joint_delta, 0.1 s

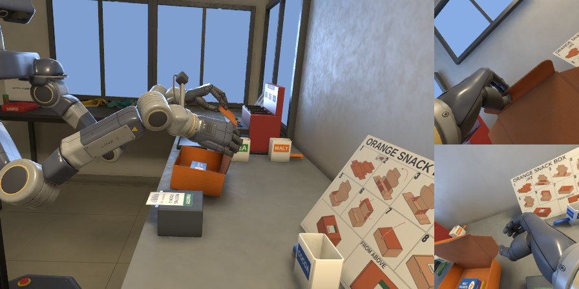R joints 27 68 -38 63 65 -57 48, 724 -134 1005, 23 84 -50, 96 -26 0, 30, tips 15 24 124, 21 70 125, 4 70 125, -12 70 122, -28 73 109. L joints 4 50 -17 87 -5 -44 11, 720 131 1051, 83 0 -56, -56 11 -82, 0, tips 15 -40 123, 21 -53 126, 4 -53 124, -13 -51 122, -27 -51 109. Torso joints 441. Base. Camera 699 -956 1204, 1 97 -25, 100 1 6

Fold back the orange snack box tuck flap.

R500501500500500500500501t500500500i500500500m500499500r500501500l500500500 L491431513493434635535500t502487495i500511496m500502499r501504498l500501500 B500500500
